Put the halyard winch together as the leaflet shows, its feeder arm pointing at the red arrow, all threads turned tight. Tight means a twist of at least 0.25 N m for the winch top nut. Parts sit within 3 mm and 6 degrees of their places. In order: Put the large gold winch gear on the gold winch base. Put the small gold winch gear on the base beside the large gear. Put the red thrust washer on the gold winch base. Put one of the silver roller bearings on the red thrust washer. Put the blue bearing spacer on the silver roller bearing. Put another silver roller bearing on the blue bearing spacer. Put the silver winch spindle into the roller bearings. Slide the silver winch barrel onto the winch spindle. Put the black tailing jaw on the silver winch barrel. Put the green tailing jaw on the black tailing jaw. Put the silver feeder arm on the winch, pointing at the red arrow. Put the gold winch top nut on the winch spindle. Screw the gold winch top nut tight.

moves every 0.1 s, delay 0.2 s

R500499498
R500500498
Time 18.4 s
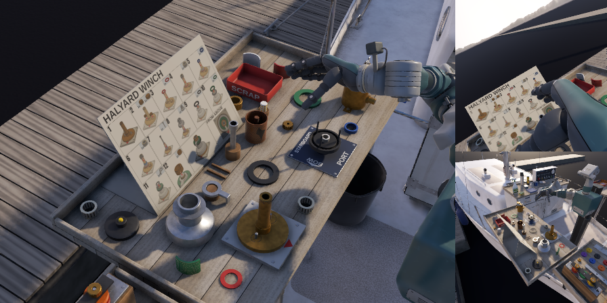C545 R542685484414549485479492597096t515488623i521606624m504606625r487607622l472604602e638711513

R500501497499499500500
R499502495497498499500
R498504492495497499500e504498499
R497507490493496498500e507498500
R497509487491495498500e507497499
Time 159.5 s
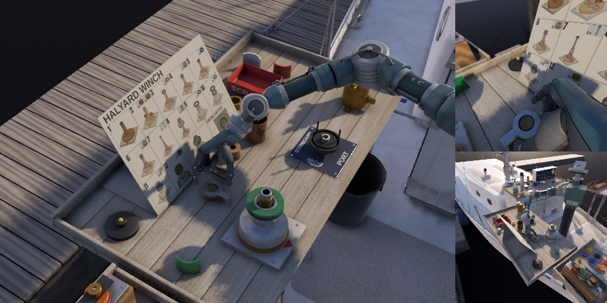C545 R493762483497575433400498502046t515505624i515588625m507544574r490540566l479539560e597708534

hold
R500504496501501500500t500506500i500495500
R500509493
R501510493t500506500i500495500
R502508496t500505500i500495500
R501503498i500495500
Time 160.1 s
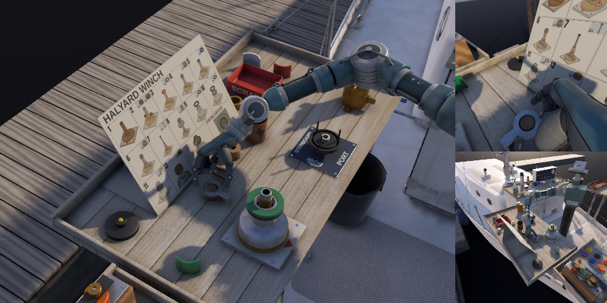C545 R493765481497575434400498503039t515510624i515584625m507544574r490540566l479539560e596709533

R501501499t500503500i500495500
Rt500499500i500495500
Rt500498500i500495500
Rt500504500i501496500
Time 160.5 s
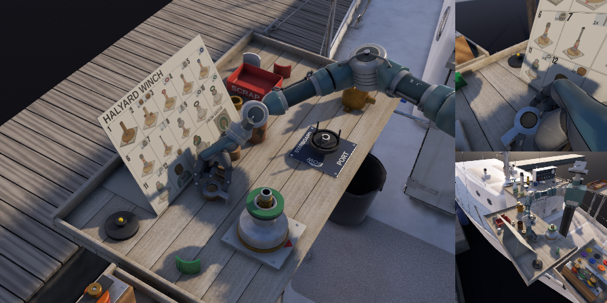C545 R493766481496575434400498503033t515514624i515579625m507544574r490540566l479539560e596710533

Rt501514499i502488498m500500497r500500497l500500498
Rt501523497i502480496
Rt501523496i502478495m500500497r500500497l501500497
Rt501524495i502476494m500500497r500500497l501501497
R501497499m500500497r500500497
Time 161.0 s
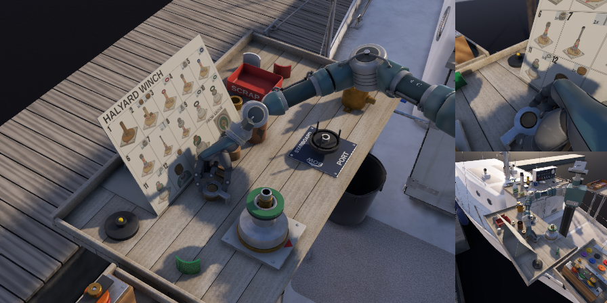C545 R493767481497575434400498503029t515516624i515576625m507544572r490540563l479539558e596710533

R503492499m500500497r500500497l500500498
R505485498m500500497r500500497l500500498
R511476498500499501500
R518468496500497501500m500500497r500501497l500501498e513483510
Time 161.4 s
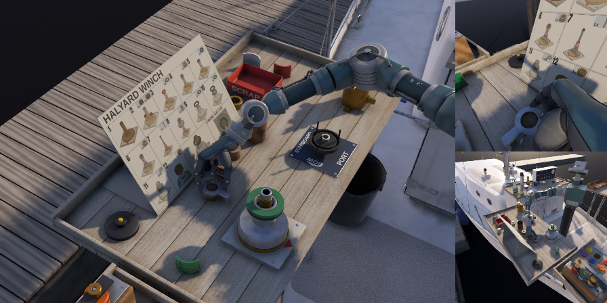C545 R494764481497575434400498503029t515516624i514576625m507544568r490540560l479540555e597708534

R524462493500496500500
R528459491500495499500m500500497l500501498
R531459488500495499500m500501498r499501499
R531460485500495500500
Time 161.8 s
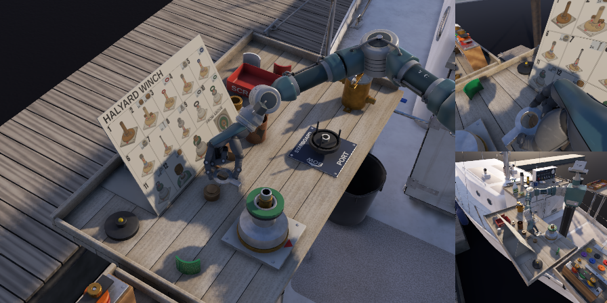C545 R503749478500575434400498498029t514516624i514576625m507544565r490541557l479541552e604700539

R531463480500495500500
R530467474499496500500m500500499r500501499l500501499e513487505
R528473466499497499500e506485501
R524480460
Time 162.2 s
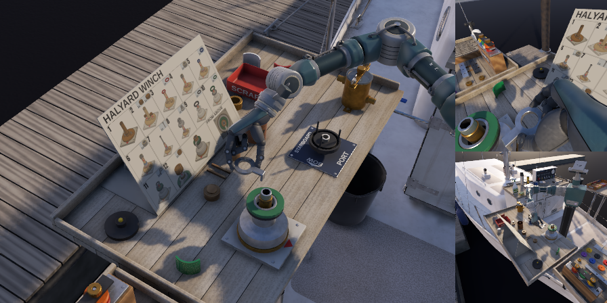C545 R516733470504575434400498492029t514516624i514576625m507545563r490542557l478542551e612694542

R518489458500499500500
R513496462500499500500
R509503473
R506506485
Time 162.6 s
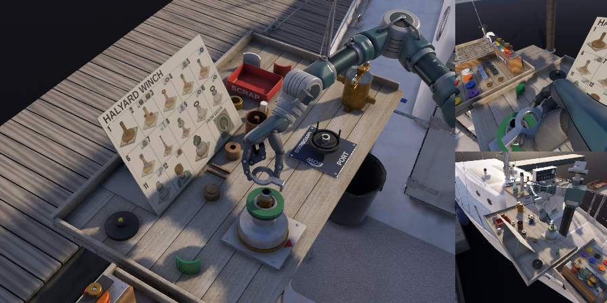C545 R524728453505575434401498490029t514516624i514576625m507545562r490543556l478542551e609689541

R503505493
hold
hold
hold
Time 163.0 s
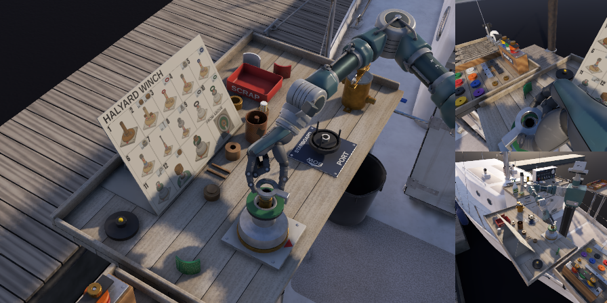C545 R525730449506575434401498490029t514516624i514576625m507545562r490543556l478542551e608688540

R501502500494501500500
R500505500490502499500
R500507500492502499500
R501507499
R501508499498501500500
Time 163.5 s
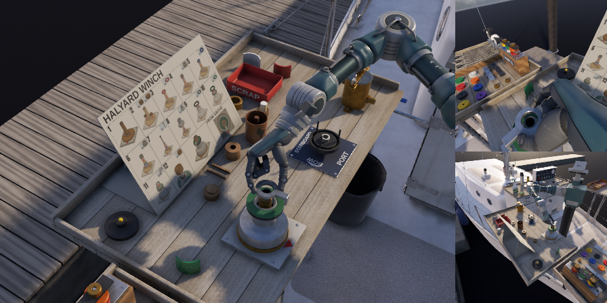C545 R525731449505568427400498491029t514516624i514576625m507545562r490543556l478542551e609692541

R501508499
R501507499499500500500
R502504499
R502502498
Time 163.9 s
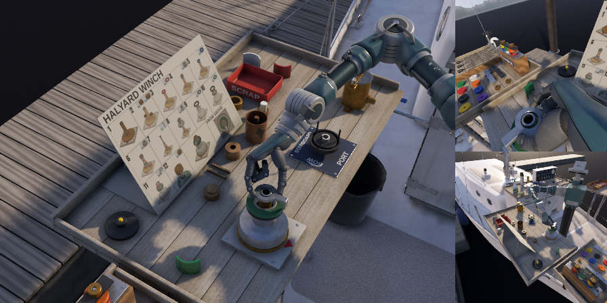C545 R525735449504566425400498492029t514516624i514576625m507545562r490543556l478542551e609694541

R501500497
hold
R501500497501500500500
R502500498503500500500e499494499
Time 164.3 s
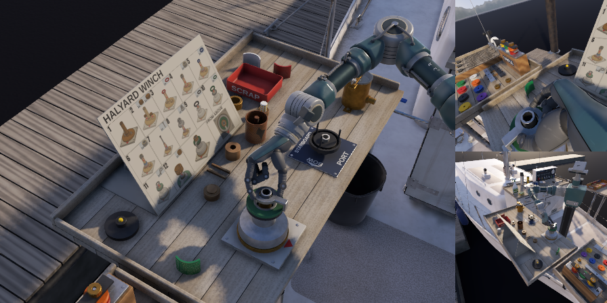C545 R525736449504566425400498492029t514516624i514576625m507545562r490543556l478542551e609694541

R502501498504500500500
R501501498504501501500
R501502498504501501500
hold
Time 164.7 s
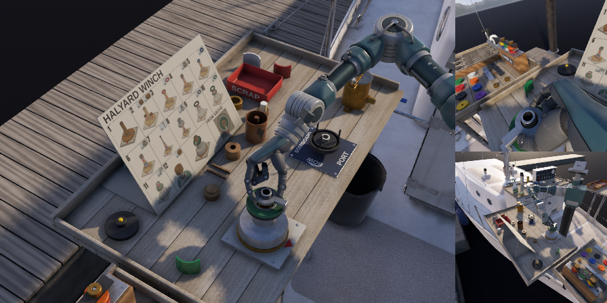C545 R525737449504569428400498493029t514516624i514576625m507545562r490543556l478542551e608691540

hold
hold
R502503499501500500500
R502506498
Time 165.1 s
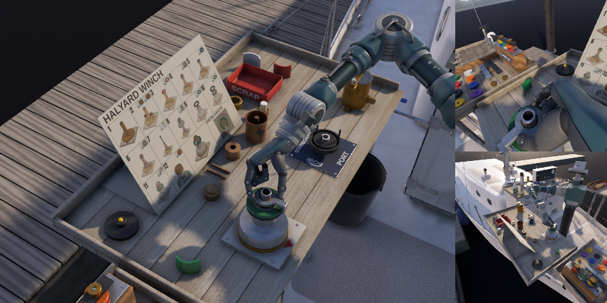C545 R525737449503571429400498493029t514516624i514576625m507545562r490543556l478542551e608691540

R502506498501500499500
R501503499
hold
hold
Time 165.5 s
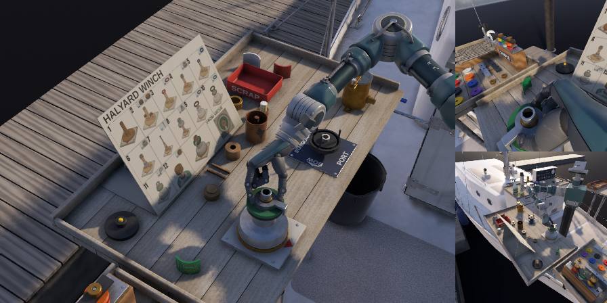C545 R525739449504571430400498493029t515516624i514576625m507545562r490543556l478542551e607691540

R501504499500499501500
R501505499
hold
R502505498500500500500
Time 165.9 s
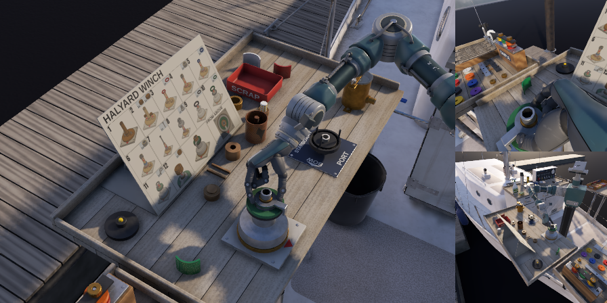C545 R525739449504571430400497492029t517516624i514575625m507545562r490543556l478542551e607691540

hold
Rt498524495i503477495r500501500
Rt498518497i502483497
R502505498501499500500t499506499i501494499r499500500
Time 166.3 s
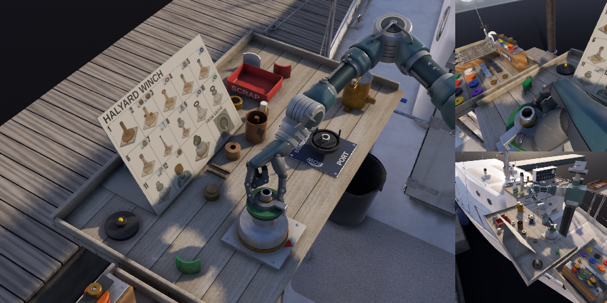C545 R525739449503571429400497492029t517516624i515575625m507545562r490543556l478542551e607692540

Rt500499500i500501500r500499500
R502504498t500499500
R502503499t499498500i499502500
R502500502501501499500t499498500i499503500
R501496507501501498500t498495500i499507500m500500502r500500501l500499501
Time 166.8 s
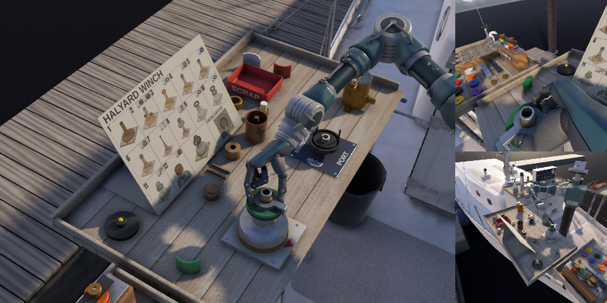C545 R525739449504571430400496491032t519514624i515577625m507545562r490542556l478542551e607692540

R500491515501502499500t497493500i499509500m500499506r500499502l501497503
R499486523502502500500t498496500i500507500m500498507r500498506l501498506
R499483529504503501500i501502500m500499507r500499505l500499504
R498484530505503501500m500500506l500500502e516496506
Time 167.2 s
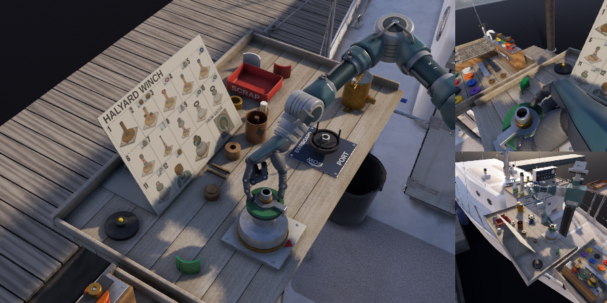C545 R524737454503572431400498493041t516508624i514585625m507544566r490541558l478540553e611692542

R498487523504502500500r500500502l500500502
R498491514503502500500r500500502
R499496506r500500502
Rr500500502l500500502
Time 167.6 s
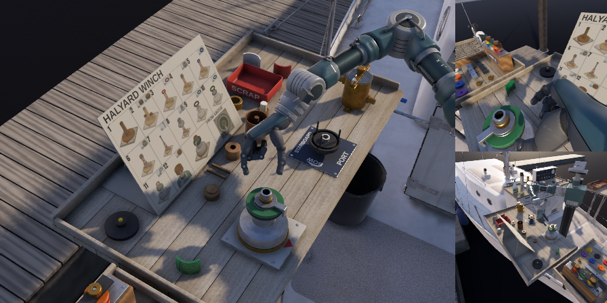C545 R523731467500576435400498497042t516508624i515585625m507543573r490541563l478540557e617691544

R501499499r500500502
Rr500500502l501500501
Rt499501500
Rt499498501i501503501m499500505
Rt499492501i503509501m499502521
Rt500485500i505513501m498523542
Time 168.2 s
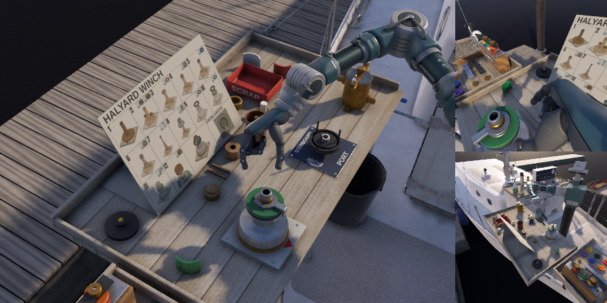C545 R523730467500576435400498498042t515508624i515585625m507543574r490541566l479540559e617691544

Rt500483498i506516498m500555544l500499501
Ri506511498m500554529
Rm502539509
Rm501518500
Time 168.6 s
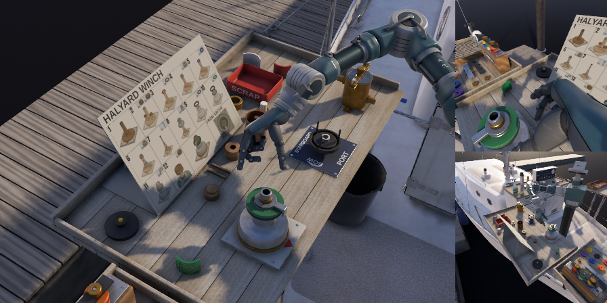C545 R523730467500576435400498498084t515491624i521602625m505578623r490541566l479539560e617691544

Rm501508499
R501500499t500502501i500497501m500497500
R502500505501501500500t500507501i500492501m500489500
R503501513503502500500t500511501i500489501m500488500
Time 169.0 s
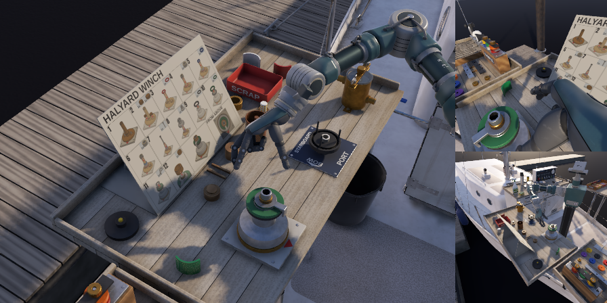C545 R523730467500576435400498498096t515488623i524606624m506606625r490541566l479539560e617691544

R504503524505504500500t501513501i500488500m500489500
R505505534506506500500i500489500m500495500
R506506543508507500500i500496500m500495500
R506507548509507500500t500503498i500496500m500495500
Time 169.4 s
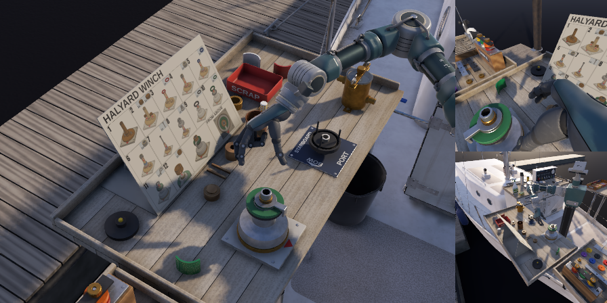C545 R524732478496580440400498504073t515503626i524590626m506591625r490541566l479539560e623693546

R506508549510508499500t499498500m500497500l500500499
R505508549510508499500t500507501i500492500m500493500r500500498l500501498
R504508550510508499500t500503500i500499500m500499500r500499500l500501500
R504509550509508498500t500508500i500498500m500497500r500500499l501500500
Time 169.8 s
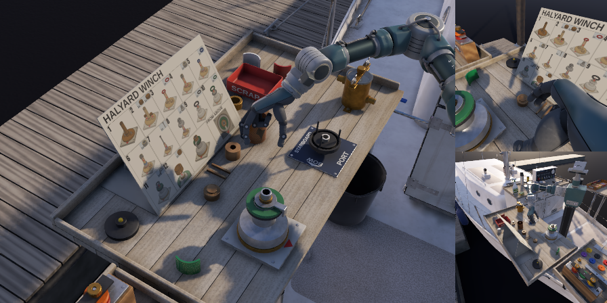C545 R527736500491588453401498515067t515504625i524585626m506586625r490541566l479539559e633696548

R504509550509507498500t500496499i500503500m500502500r500500501l500500501
R503509550510507498500t500497500
R502510549510507498500t500498500
R500511549510507497500t500501500
